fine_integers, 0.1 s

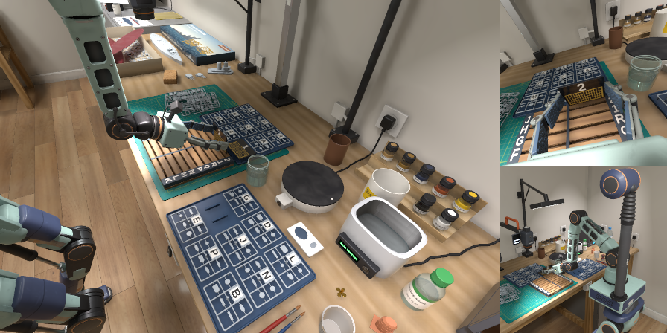R 635 5 862, 89 0 -45, 0 -100 1, 93. Base. Camera 372 -588 1338, 41 60 -68, 85 -52 6
63548,476,86215,26694,72,16472,9266,0,0,0

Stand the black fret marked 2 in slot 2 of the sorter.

63251,428,86215,26842,-70,16512,8305,5,7,0
